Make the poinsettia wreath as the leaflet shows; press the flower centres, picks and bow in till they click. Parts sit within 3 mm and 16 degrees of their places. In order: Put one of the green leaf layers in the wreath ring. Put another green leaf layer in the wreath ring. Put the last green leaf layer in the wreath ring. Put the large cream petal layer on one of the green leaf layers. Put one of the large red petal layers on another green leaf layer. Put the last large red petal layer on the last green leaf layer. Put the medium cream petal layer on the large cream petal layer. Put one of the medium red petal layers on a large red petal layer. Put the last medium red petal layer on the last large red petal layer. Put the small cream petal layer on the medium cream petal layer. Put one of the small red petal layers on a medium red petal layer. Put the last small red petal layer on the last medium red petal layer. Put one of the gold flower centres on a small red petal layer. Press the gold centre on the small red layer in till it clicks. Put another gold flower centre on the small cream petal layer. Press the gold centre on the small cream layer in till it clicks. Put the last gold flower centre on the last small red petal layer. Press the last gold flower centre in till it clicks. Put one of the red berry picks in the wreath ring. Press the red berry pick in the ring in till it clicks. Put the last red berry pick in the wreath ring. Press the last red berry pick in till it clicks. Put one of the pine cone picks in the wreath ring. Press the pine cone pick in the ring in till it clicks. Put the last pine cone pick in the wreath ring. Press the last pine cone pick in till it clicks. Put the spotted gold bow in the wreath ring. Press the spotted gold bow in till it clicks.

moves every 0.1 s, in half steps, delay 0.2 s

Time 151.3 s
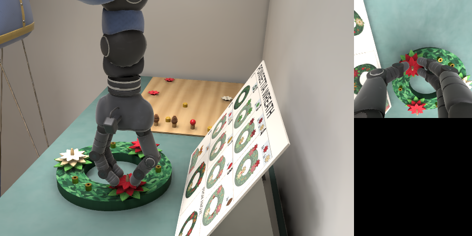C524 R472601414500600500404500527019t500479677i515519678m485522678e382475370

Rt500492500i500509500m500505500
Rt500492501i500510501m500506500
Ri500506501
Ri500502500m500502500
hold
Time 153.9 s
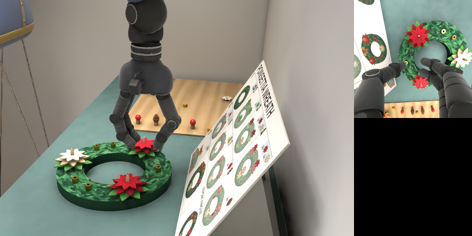C524 R481590433500600500404500527034t500471677i515528678m485528678e396469377

Rt500452497i500545498m500545498
Rt500467494i500535494m500535494
hold
Rt500493498
Rt500497499
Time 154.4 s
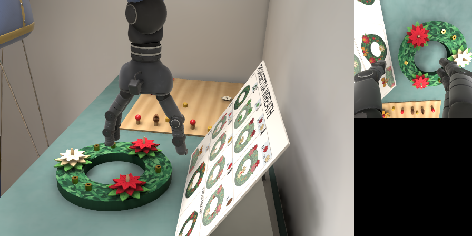C524 R481590433500600500404500527144t500415679i515581681m485581681e395469377

R500496503t500504500i500495500m500495500
R501488504t500512500i500488500m500488500
R502482510t500511500i500488500m500488500
R508482526t500510499i500489499m500489499
R517484545t500507500i500489500m500489500e531490517
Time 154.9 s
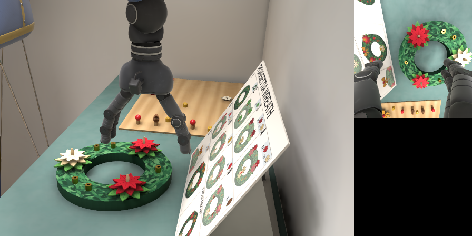C524 R481589433500600500404500527147t500414677i515584678m485584679e396468377

R527488562t500506500i500488500m500488500e550484529
R534490579500502500500t500506500i500488500m500488500
R538492588t500507499i500488500m500488500
R538494593500502500500t500508499i500488500m500488500
R540496594t500508500i500488500m500488500e576498556
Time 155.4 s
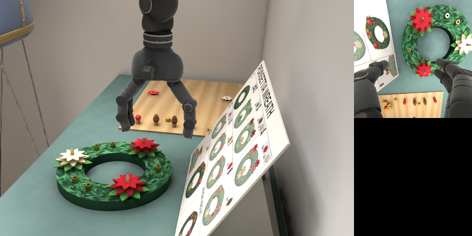C524 R487586446500600500404500527115t500427677i515565678m485565678e407465383

R541496596t500509500i500488499m500488499e572492557
R542496595500502497500t500509500i500488493m500488493e569496559
R541498596t500510500i500488488m500488488e568504562
R541498596500502500500t500510500i500487484m500487484e568506565
R541496593t500510499i500491489m500491489e564504567
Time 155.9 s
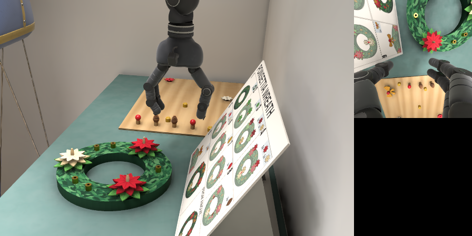C524 R499585471500600500404500529083t500440677i515546676m485546676e428463399

R541496596502502499500t500512491i500497494m500497494e561506569
R541498596t500512486i500499498m500499498e558506572
R540498594t500512484
R540496594499502498500t500508495i500498500m500498500
R541496596t500500505i500497499m500497499
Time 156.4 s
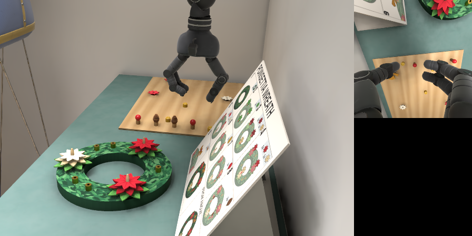C524 R511586497499600500405499531052t500459669i515533660m485533660e446463419

R541498596502502499500t500498503i500499500m500499500
R541498596t500501495i500501500m500501500e544508584
R542496595t500500496i500501500m500501500e542498591
R541496593499502498500t500501498i500498500m500498500e538478603
R541496596t500499499i500499500m500499500e535482605
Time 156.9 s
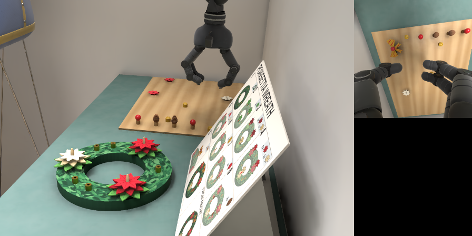C524 R523586523499600500405499532044t500464663i515531660m485531660e461465442

R541500596500502497500t500502498i500498500m500498500e532506597
R538508593t500502498i500502501m500502501e530522594
R539518590m500502500
R538528586500502497500t500501499i500502500m500502500
R531542571
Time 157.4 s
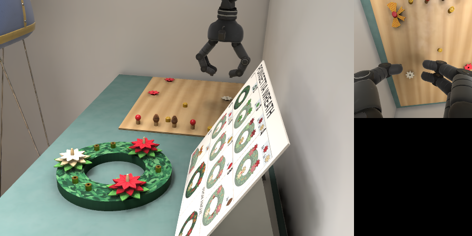C524 R535586549499600500406499534042t500466659i515530660m485530660e470463470

R523550557
R513554540
R506554523500502497500
R502544510
R501530504
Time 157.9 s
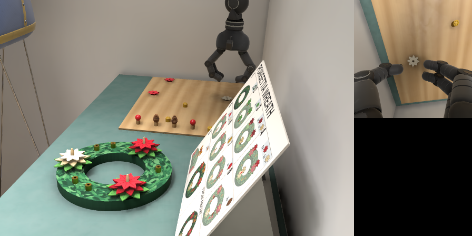C524 R544598567499600500406499535043t500467659i515532660m485532660e475474490

R497518502
R497510502
R497504502
R497502502
hold
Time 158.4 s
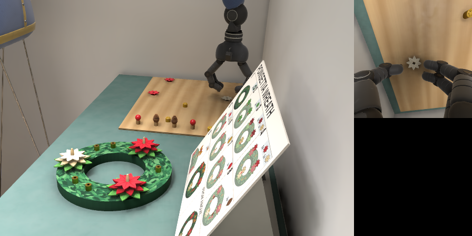C524 R544607568500600500406500535043t500467659i515532660m485532660e476480492

hold
R500498503
hold
hold
R498500501
R497514502
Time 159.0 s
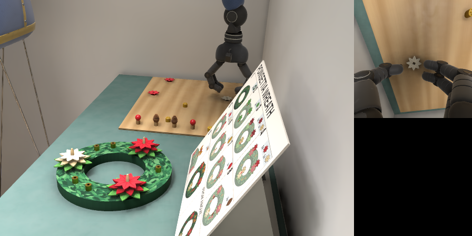C524 R544608568500600500406500535043t500467659i515532660m485532660e476480492

R497528502
R497530502498498501500e502522520
R498526501e502518520
R498516501
R498508501
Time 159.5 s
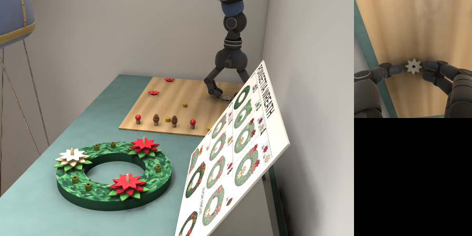C524 R544613568500600500406500534043t500467659i515532660m485532660e476483494

R498500501
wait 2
R498494501m500500501
R498488501i500500501
R498488501
hold
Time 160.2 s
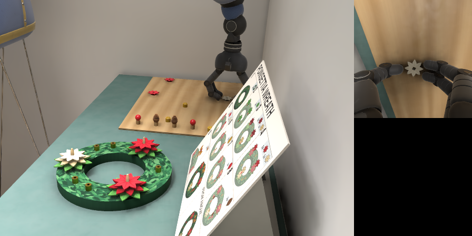C524 R544615568500600500406500534043t500467658i515532660m485532660e476484495

hold
hold
Rt500506500i500494499m500495499
hold
Rm500495500
Rt500503500i500495500m500495500
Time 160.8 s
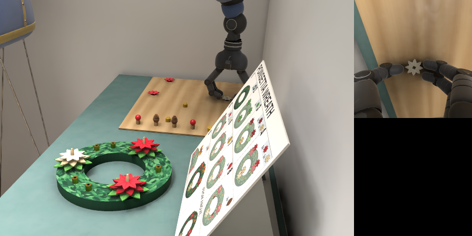C524 R544614568500600500406500534038t500470658i515530660m485530660e476484495

Ri500495500m500495500
Rt500502500m500495500
Rt500503500m500497500
Rt500500499i500499499m500500499
Rm500500499
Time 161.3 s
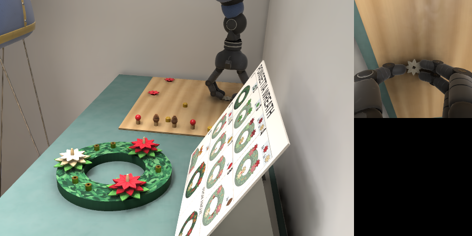C524 R544614568500600500406500534028t500473659i515524660m485524660e476484495

Rt500502498i500498499m500498499
Rt500502499i500498500m500498500
hold
hold
R497492502
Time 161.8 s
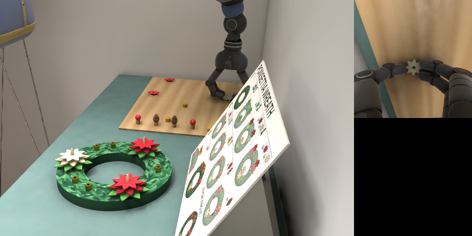C524 R544614568500600500406500534028t500473658i515523660m485524660e476484495

R497486502
R498476501
R496464498500498500500
R489448491500496500500
R481438479500492500500
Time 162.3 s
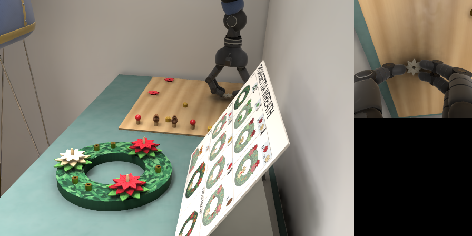C524 R544610568500600500406500534028t500473658i515523660m485524660e476482494

R467438464500490500500
R454446449500492500500
R444460434501490502500e482460419
R434472424500490503500
R429482420500490503500
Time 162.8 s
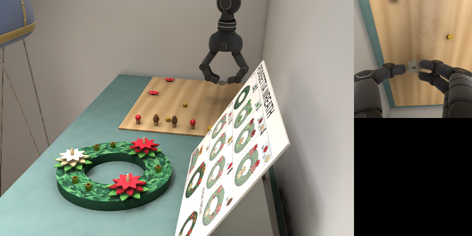C524 R536596558501600500404501527028t500473658i515523660m485524660e474470480

R430490422500488503500
R431498419500488503500
R432498421500490503500
R429498420500490503500e463488416
R429498420498488501500
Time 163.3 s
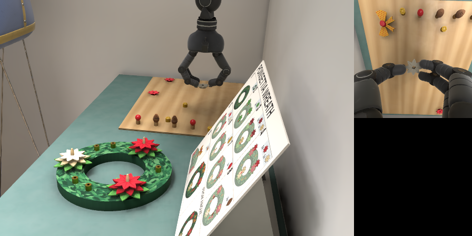C524 R517593536501600500401501517028t500473658i515523660m485524660e465463454

R429498420498488501500
R432496421500490503500
R431498419500490503500e449494416
R431498419500488503500e446492423
R431496419498488501500
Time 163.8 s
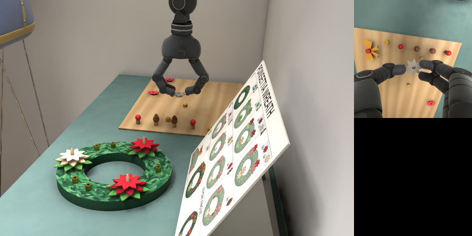C524 R498593513501600500400501506028t500473658i515523660m485524660e453460429

R429496420498490501500
R430498422501490502500
R432498421501488502500e427500424
R431498419498488501500
R430496422498490501500
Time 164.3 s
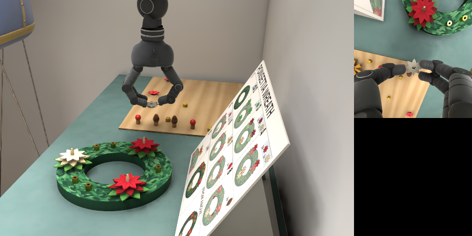C524 R479593490501600501400501495028t500473658i515523660m485524660e435459407

R430496422498490501500
R431496419498490501500e410514431
R431498419498490501500e405514435
R432498421498488501500e399516436
R430500422498488501500e390524438
